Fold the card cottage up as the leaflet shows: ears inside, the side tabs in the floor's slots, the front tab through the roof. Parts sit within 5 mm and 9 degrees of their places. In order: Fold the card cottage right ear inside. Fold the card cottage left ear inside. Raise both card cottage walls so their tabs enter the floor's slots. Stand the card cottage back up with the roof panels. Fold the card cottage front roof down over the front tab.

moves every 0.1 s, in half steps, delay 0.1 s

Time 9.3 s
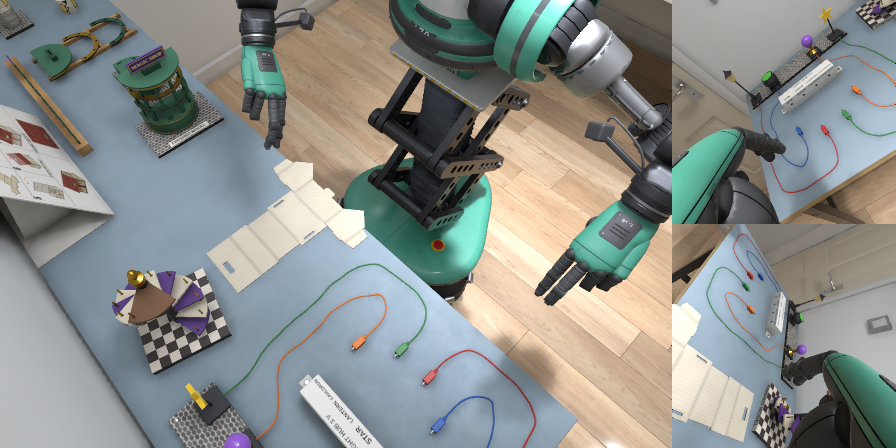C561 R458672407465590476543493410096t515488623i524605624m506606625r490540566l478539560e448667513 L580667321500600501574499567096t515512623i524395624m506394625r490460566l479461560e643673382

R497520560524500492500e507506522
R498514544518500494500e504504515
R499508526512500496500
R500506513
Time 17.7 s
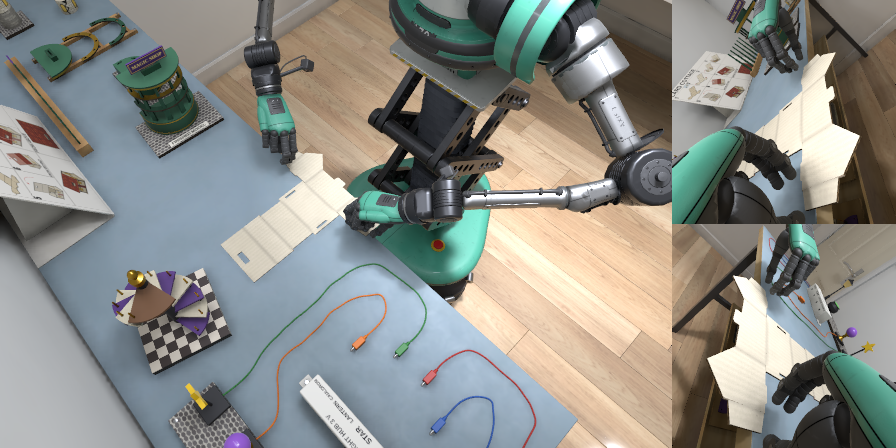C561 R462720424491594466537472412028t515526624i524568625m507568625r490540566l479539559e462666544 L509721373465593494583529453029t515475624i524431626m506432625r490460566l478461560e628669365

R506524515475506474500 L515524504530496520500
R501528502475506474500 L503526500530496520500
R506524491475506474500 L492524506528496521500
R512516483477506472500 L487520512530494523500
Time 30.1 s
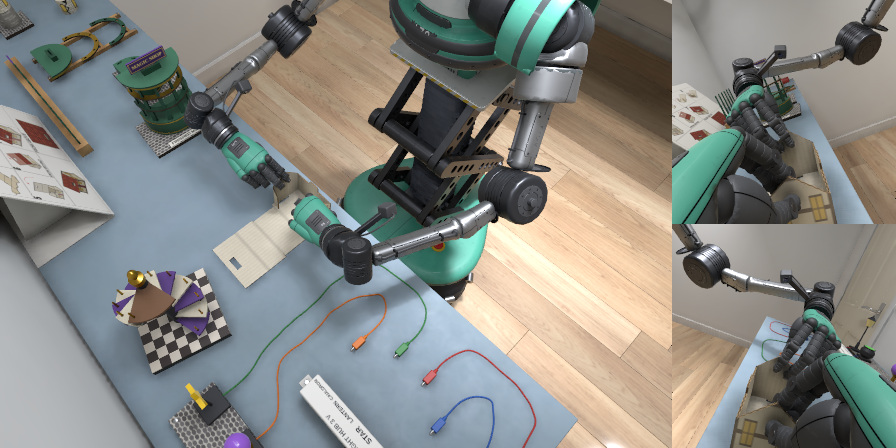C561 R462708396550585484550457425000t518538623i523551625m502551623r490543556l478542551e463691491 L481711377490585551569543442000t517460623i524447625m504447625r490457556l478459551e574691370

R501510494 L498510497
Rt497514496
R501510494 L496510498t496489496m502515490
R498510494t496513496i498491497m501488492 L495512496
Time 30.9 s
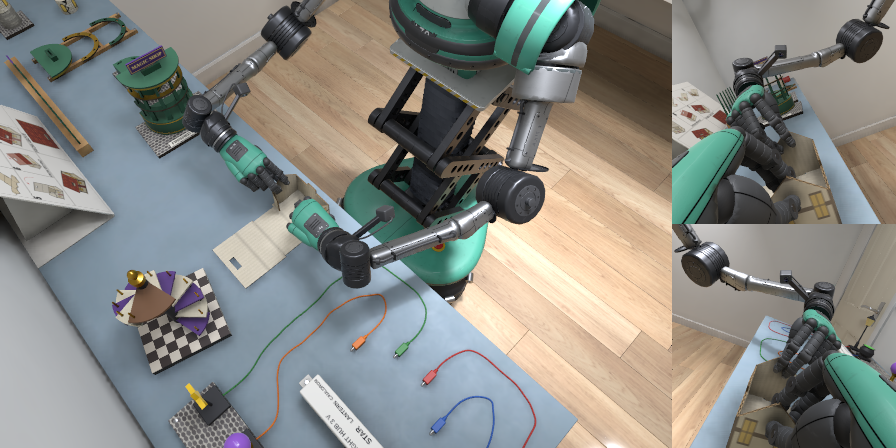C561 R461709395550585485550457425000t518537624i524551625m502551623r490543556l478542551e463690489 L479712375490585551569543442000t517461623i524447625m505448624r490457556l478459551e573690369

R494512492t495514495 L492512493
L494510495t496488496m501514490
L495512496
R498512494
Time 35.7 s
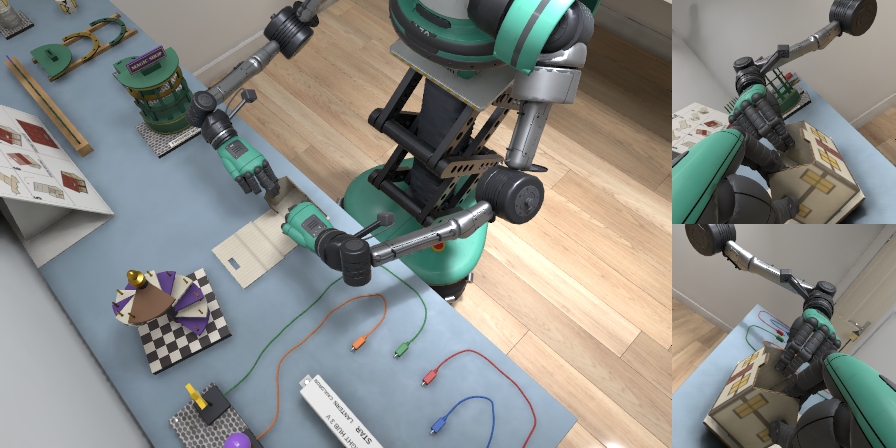C561 R456711390537589472554455429000t515539623i522552625m508552624r490541558l479540553e463690488 L474713370478589541563544436000t515461624i523447625m508447624r491460558l479461553e568688369

R474510479525500471500 L474512479527500472500
R472514476522502473500 L472516476525500473500t504474488r499499499l500499499
R473516478519502478500m497488493r499501499 L473518478520500480500
R478518481512500483500 L477520482515500486500
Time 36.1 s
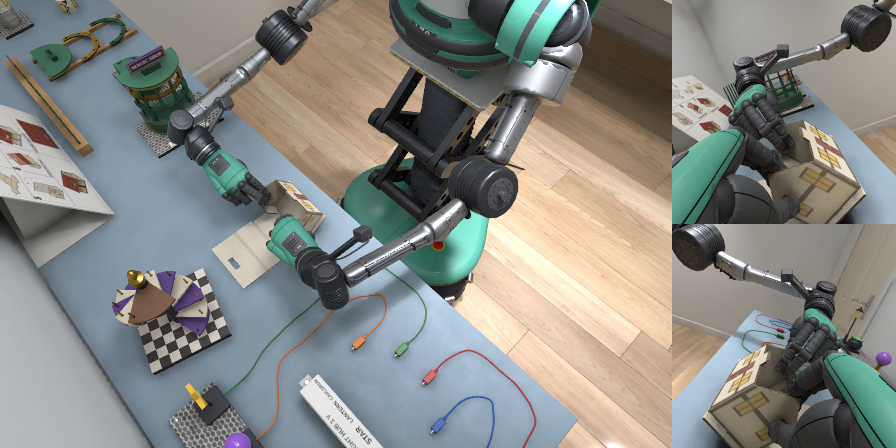C561 R451712387554583486545458421000t516539623i522553625m508552624r490542556l478541551e461681474 L469714366496583556571542443000t516461624i523447625m508447625r490459557l479459551e552677369

R481518484509500488500 L482520486510498490500r500498499l500499500
R488512491503502498500 L490514493502498499500
R499506498495502506500t500523490r500501500 L500506500494498509500
R505502504488502511500 L508500507491500514500
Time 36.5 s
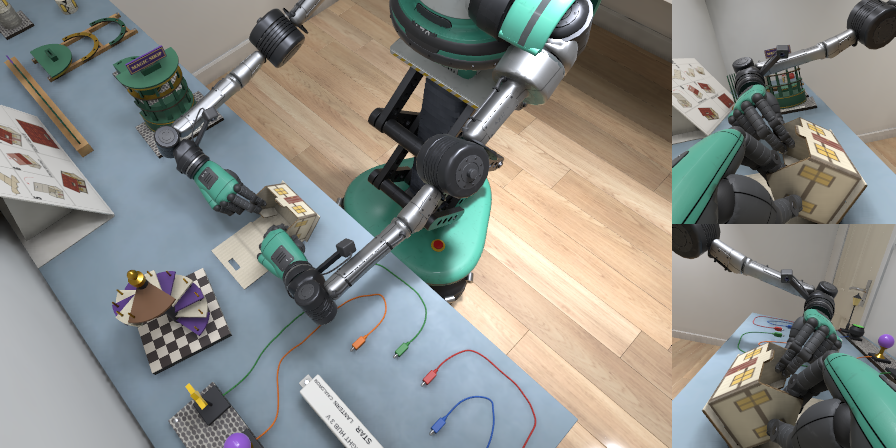C561 R449713385559580492543460419000t517540623i522553625m506553625r490542556l478541551e461677468 L467715364501580559574540445000t518460624i522447625m508447625r490457556l478458551e546671370

R513496510483502518500 L514496512486498518500
R519494516477502525500 L520492517481498527500t499474488m497513492
R526492521473500528500 L527492522477498532500
R528494524472500529500e510544580 L531494524475500534500e590556500
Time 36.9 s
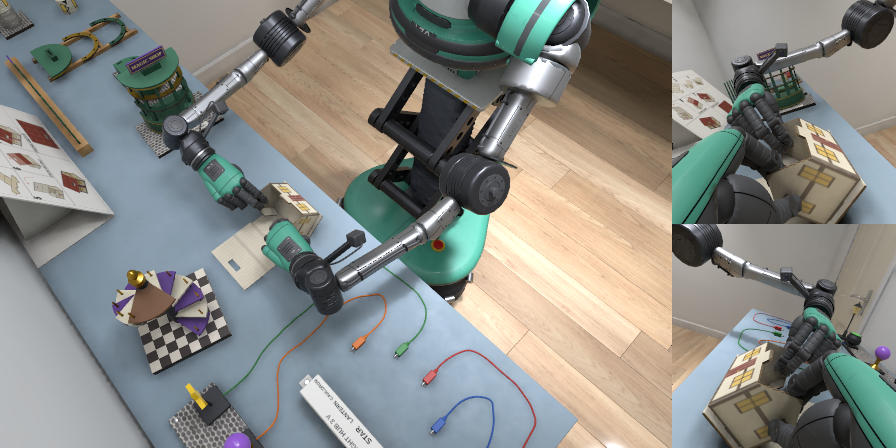C561 R451712387548586482549457424000t516540623i522553625m506553625r490543556l478541551e462686481 L470714367490586550568543440000t517460624i522447625m508447625r490457556l478458551e561684369

R523496518477500522500 L524496519482500526500
R513498510 L513498510491500514500
hold
hold
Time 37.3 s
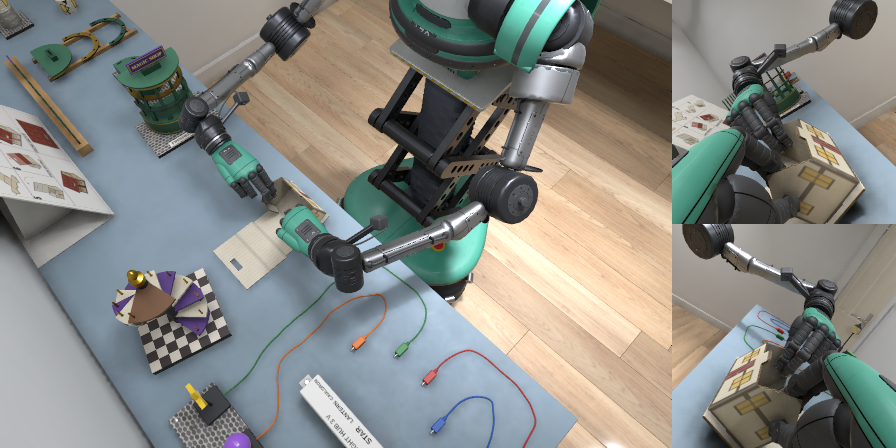C561 R455711389536589472555455429000t515540623i522553625m506553625r490543556l478541551e463690489 L473713369478589539562544435000t516460624i522447625m508447625r490457556l478458551e570688369

hold
hold
Rt500517494i499492497m499491495 L500498500t500482493i499509497m498509495
R500498500t500505498i500498499m500497498 Lt500495498i500503499m499503499
R499496498t500499500i500501500m500501500 L500494500t500501500i500499500m500499500
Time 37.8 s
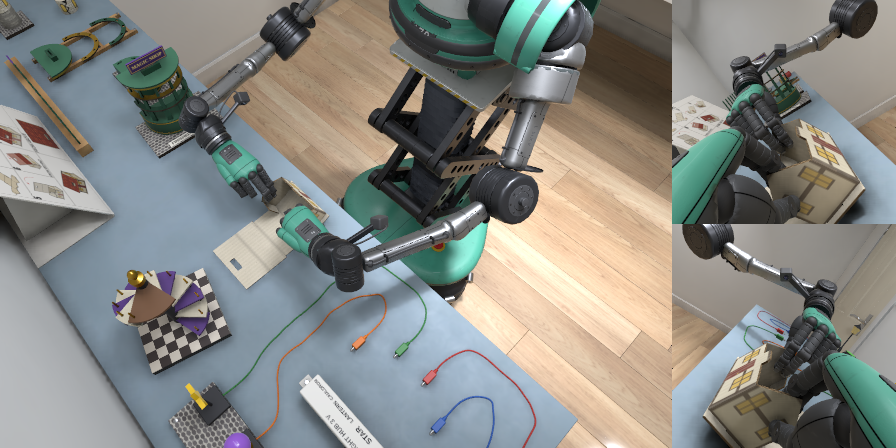C561 R455711389536589472555455429000t515539623i522553625m506553625r490543556l478541551e463690489 L473713369478589539562544435000t516461624i523446625m507447625r490457556l478458551e570688369

R498492497t500499500i500501500m500501500 L500490500t500501500i499499500
R498480497t500498500i499502500m500502500 L499480498t500501500i499498500m501498500
R496466495500502500500t500498500i500502500m500502500 L498470497503498500500t500501500i500498500m500497500
R496456495510512503500t500494500i500507500m500507500r500499502l500499501 L498460497505492496500t500505500i500493500m500493500r500501502l500501501
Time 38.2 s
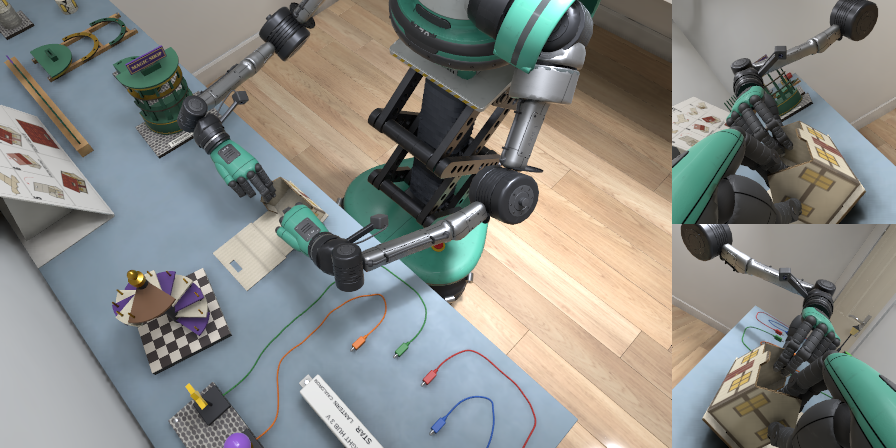C561 R454708389537588471554455429004t515537624i522555625m506555625r490543556l478541551e462689488 L473710369478589540562545436004t516464624i522444626m508445625r490457556l478458551e569688368

R499456496521522502500t500487500i501512500m500513500r500498504l500499503 L496456495508484491500t500512500i501488500m500488500r500502504l501502503
R503462498527526502500t500482500i501517500m500517500r500499503l500498506 L495458494509480488500t499517500i501484500m499484500l501502506
R507470500528526504500t500481500i501519500m500518500r500499506l501499505 L496466488510478487500t499518500i501483500m499482500r500501506l500500504
R517478500528526504500t500482500i501519500m500518500 L503476478509478486500t499518500i501482500m499482500l500501503
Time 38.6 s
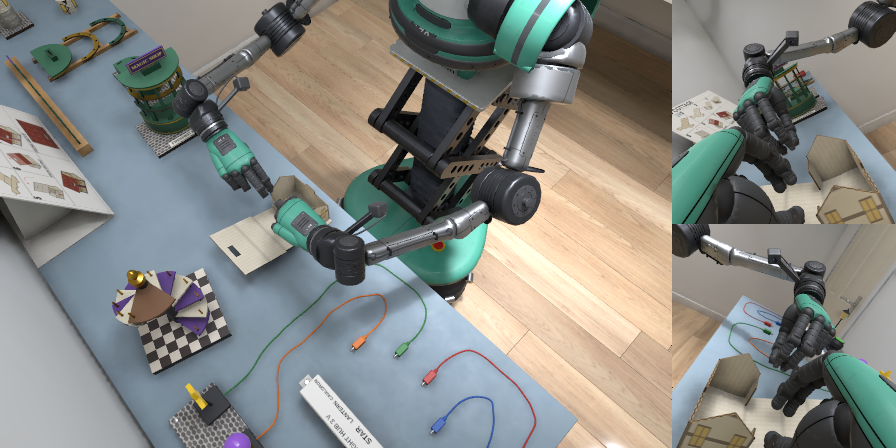C561 R454700388532593480544467416033t515522624i523569625m506570625r490541559l478540555e459686490 L472702368479588542572543445031t515477624i523431626m507431625r490459560l479460555e571686367

R528484497528526504500t500482500i501518500m500518500r500500504l501500502 L512482466509478486500t500518500i500482500m500482500r500500504l500500502
R535488493528526504500t500483500i500517500m500517500r500500502l500500502 L517486457510478487500t500518500i500482500m500482500
R538490491528528504500t500489500r500500502 L517490452510478487500t500518500i500482500m500482500r500500502l500500502
R536496491526528505500i500506500m500506500l500500502 L512498453510480487500t500516498m499483500r500500502
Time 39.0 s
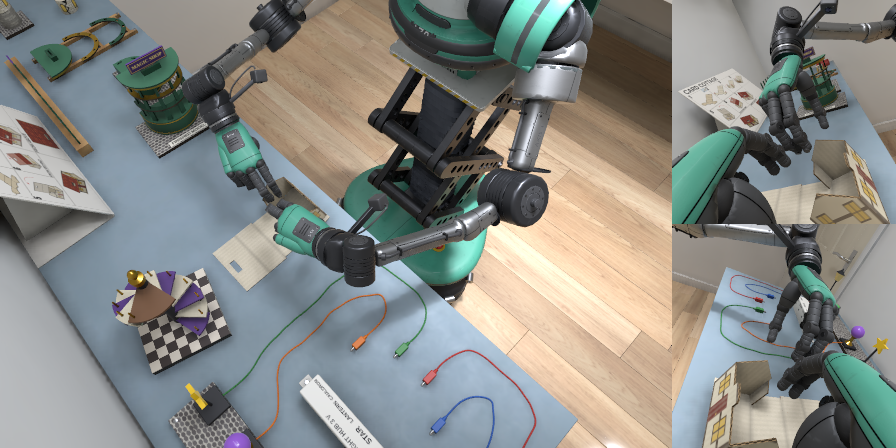C561 R459697388527596493528486405076t515501624i524592625m506592625r490541564l478539558e457683489 L474698361480587545583539461076t515499625i524408626m507408625r490459564l478460558e574685364

R533502490526528505500 L507502457508480487500t500510498i500492499
R530512493527526502500r500499501 L501506464508478487500i500496499
R527518492527526502500 L496510468508478487500i500497499l501500501
R525526496528526504500 L491518469510478487500
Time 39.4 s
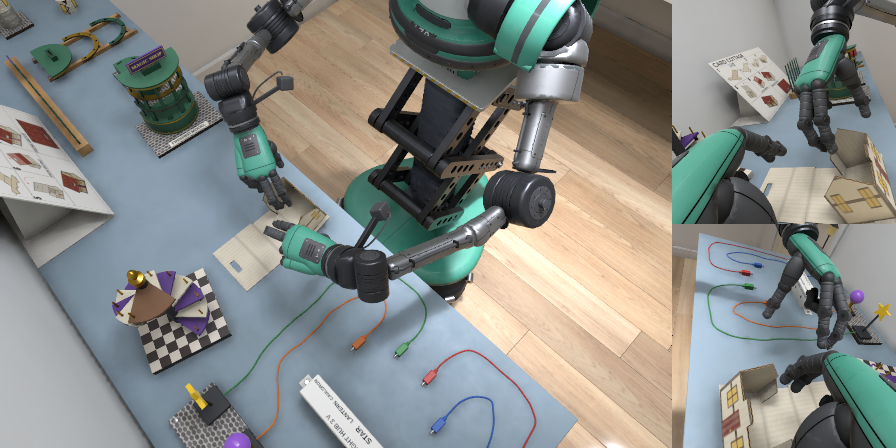C561 R466699387524597507509505401083t515498624i524596625m506596625r490540566l478539560e457682485 L475699352482586548591533476096t515511623i524396625m506394625r490459566l478460559e575683363

R522532499528528504500 L490524470510478487500
R520540503528528504500 L489530473510478487500
R519544506528526504500 L488532477508480487500
R519544506528526504500 L484532479508480487500
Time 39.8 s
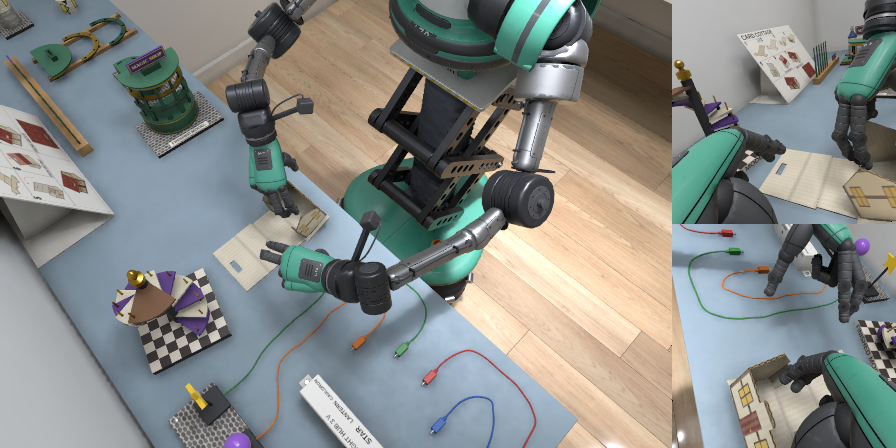C561 R470706387525594521489525404083t515498624i524596625m506596625r490540566l478539560e459682480 L473704346482584551597525493096t515512623i524395625m506394625r490459566l479460560e573683363

R515544506524524505500 L484536485508478487500
R514540509510516510500 L482546489509476486500
R515536514495506514500 L480554493509478486500
R515528514485500516500 L482546499509480488500
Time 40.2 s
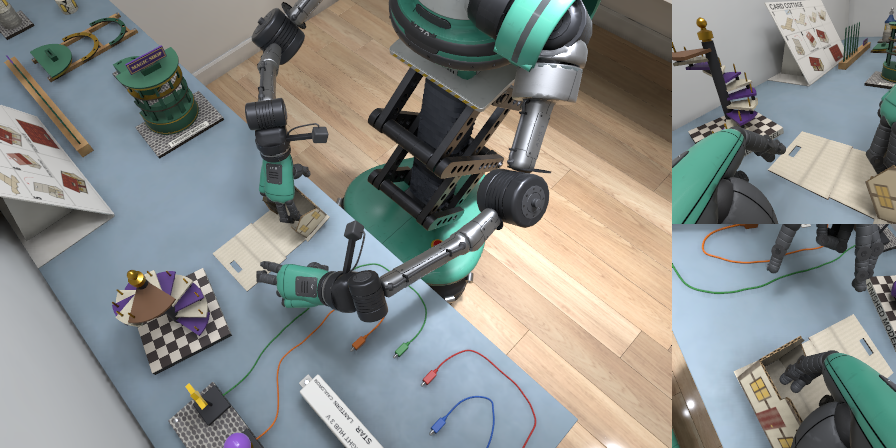C561 R473715389524593529474535410083t515498624i524596625m506596625r490540566l478539560e461684480 L470713343483582554598515509096t515512623i524395625m506394625r490459566l479460560e570684364

R512522513482498519500e496512541 L486536505507482490500
R512520509481500522500 L492528506507482490500
R510520507481500522500 L494524505507484490500
R509522508481500522500 L494520505506484491500
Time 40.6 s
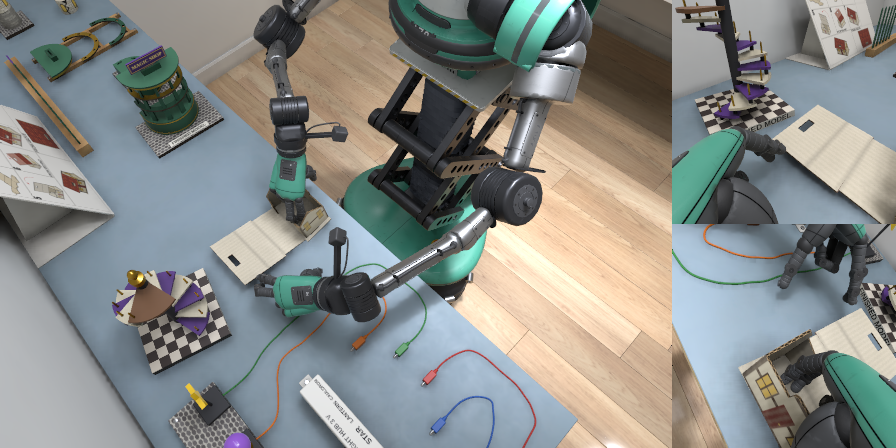C561 R475720391510598517470520407083t515498624i524596625m506596625r490540566l478539560e461687488 L467720344482580557597506523096t515512623i524395625m506394625r490459566l479460560e570685366

R506522508482498519500 L493518508506486491500
R505518506490498513500 L496510505504490495500
R504512505498500504500
R501510502
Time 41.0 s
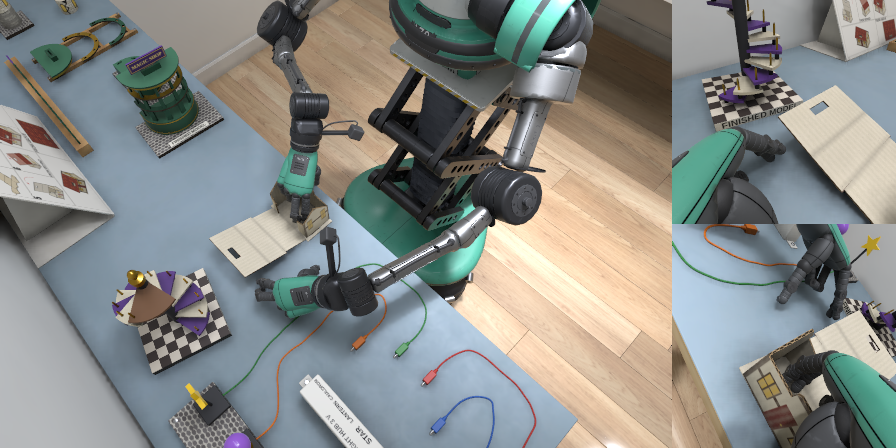C561 R476722391498600506469505405083t515498624i524597625m506596625r490540566l478539560e461689493 L466723345481579558595500531096t515512623i524395625m506394625r490459566l479460560e570686367

L499500498
Ri500499500m500501501
hold
Rm501501501
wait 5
Ri500498500m501502501
Ri500498501
hold
hold
Ri500499500
hold
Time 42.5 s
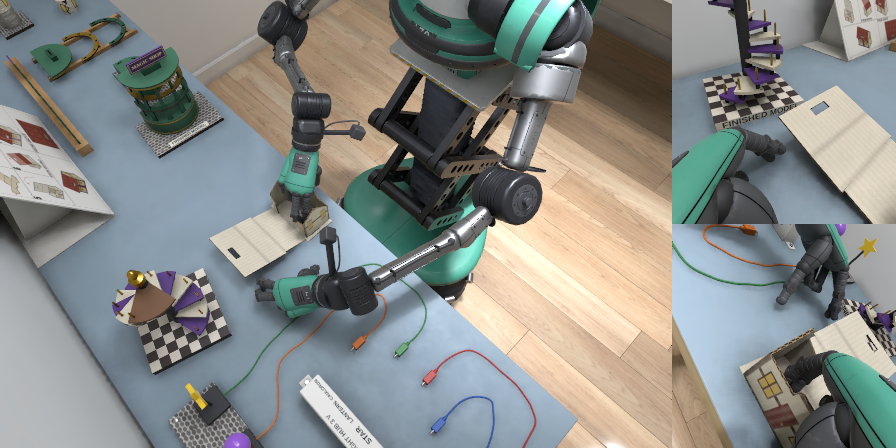C561 R476722391498600505469504405083t515498624i523595626m506596625r490540566l478539560e461689493 L466723345481579558595500531096t515512623i524395625m506394625r490459566l479460560e570686367

hold
hold
hold
hold
hold
Ri499500500
Ri499500500
Ri499500500m500503501
Ri501500500
Ri501500500
hold
Rm501503501
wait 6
R500512500 L490502513500498500500
R501514502 L482502526500496500500e502504503
R501514502 L488494537503496500500
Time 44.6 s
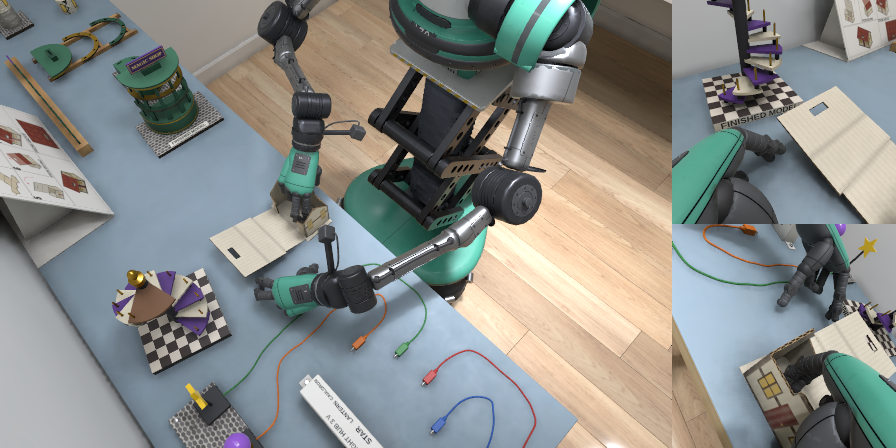C561 R476722391498600505469504405083t515498624i524595626m506595625r490540566l478539560e461689493 L464723348480579557595501532096t515512623i524395625m506394625r490459566l479460560e570687367

L505482536506498501500
L522474539509498506500
L533472540512498509500
L541482544513496510500
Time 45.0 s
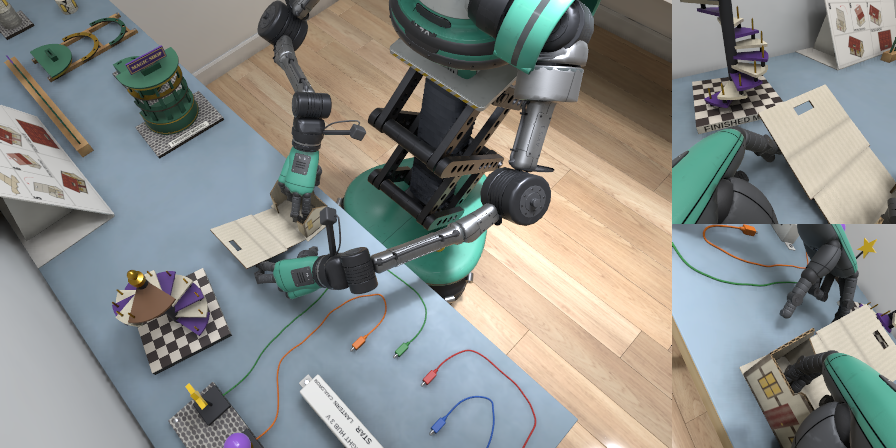C561 R476722391498600505469504405083t515498624i524595626m506595625r490540566l478539560e461689493 L467718356476576561594502534096t515512623i524395624m506394625r490459566l479460560e578690368

Rm501504501 L544494545512496513500
L541508544515494514500
L537516542515492514500
L529522541514488509500
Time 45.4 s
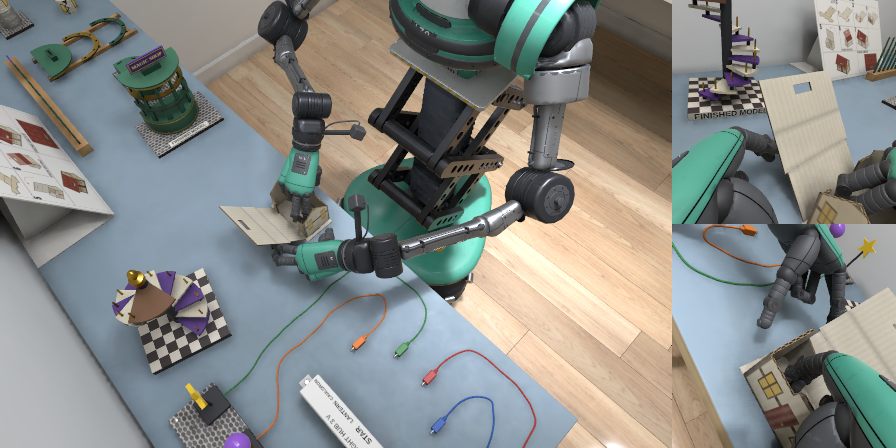C561 R476722391498600505469504405083t515498624i524595626m506595625r490540566l478539560e461689493 L475718365466567566592507539096t515512623i523394624m506394625r490459566l479460560e592696373

L523524540512482506500
L517520540510474503500
L510516540506468498500
Rm501505501 L500510533505464496500
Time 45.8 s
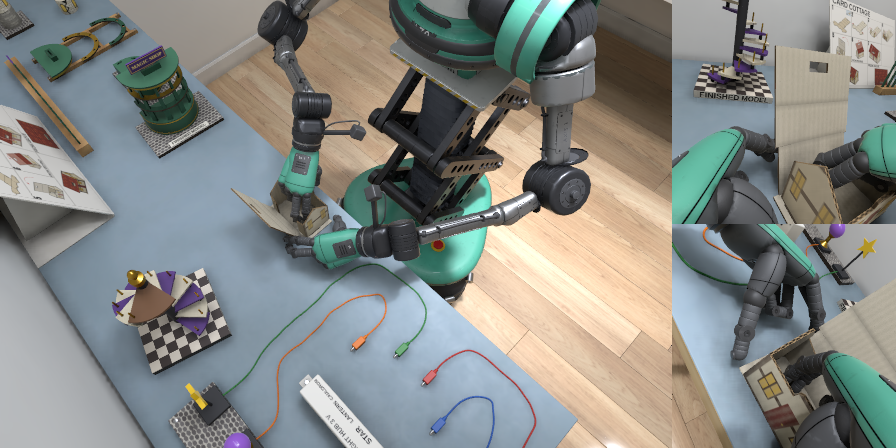C561 R476722391498600505469504405083t515498624i524595626m506595625r490540566l478539560e461689493 L479722373453562563583506556096t515512623i523393624m506394625r490459566l479460560e602700381

L494504525503466498500i501503501
L492502516502478499500
Li502505502e500506510
hold
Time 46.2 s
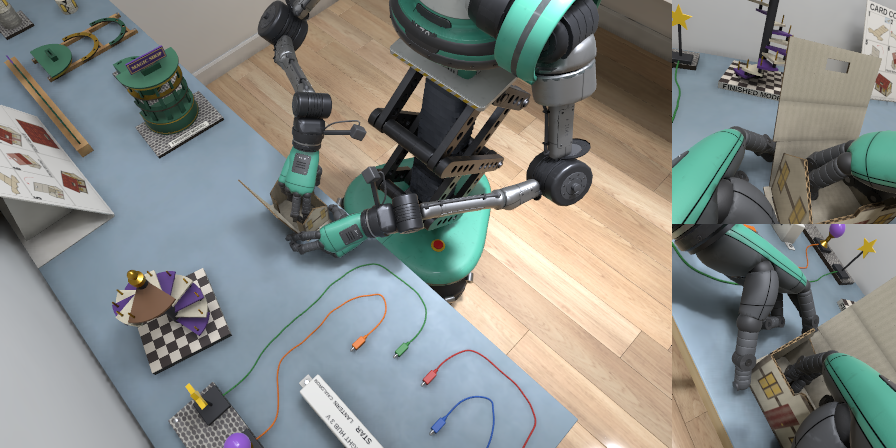C561 R476722391498600505469504405083t515498624i524596626m506595625r490540566l478539560e461689493 L478722376443561555572504569096t515512623i523394624m506394625r490459566l479460560e605704387

Rm502505501
Lt500492502i501502501m500503500
L498502504t500487501i500501500m500509500
Rm502506500 L499502506t500484501m500512500
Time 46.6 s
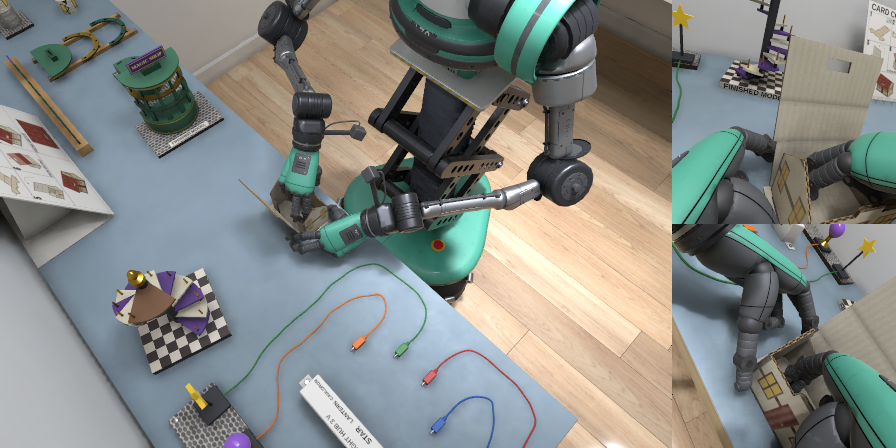C561 R476722391498600505468504405083t515498624i524595626m506595625r490540566l478539560e461689493 L478722376444561555572504569095t515505624i524394624m506398625r490459566l479460560e605703387

L499504506t500489500m500512500
L499504506t500494501i500505502m500502500
L501502504t501478501i500513503m500507500r500500498l500500498
L501502504t502462497i499521504m500514499r500500497
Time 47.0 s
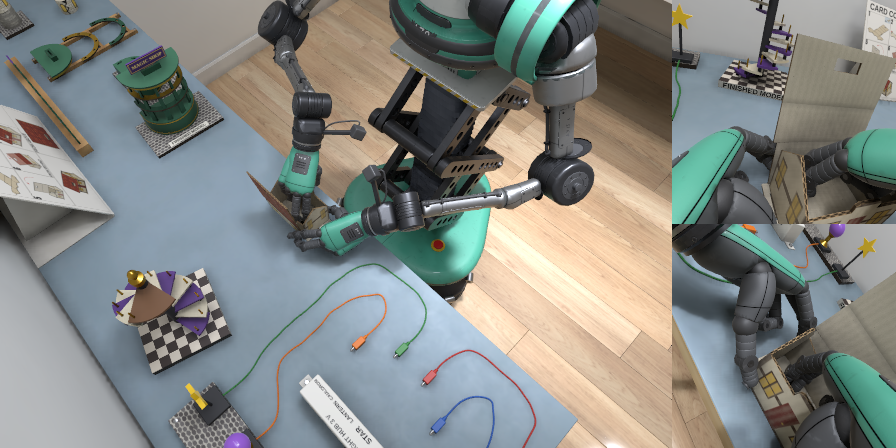C561 R476722391498600505468504405083t515498624i524596625m506596625r490540566l478539560e461689493 L479722377444561556572504569080t515497625i523398625m506407625r490459566l479460559e606703387

Ri499500500 Lt503458494i499523503m500518498l501500497
R500512500i500499500m501503501 L497504500t504458491i500518502m500520497r500500497
R498504501m501501501 Lt503459490i500519500m500521497r500500497l501500498
R498492501i500499500m500500501 Ll500500498
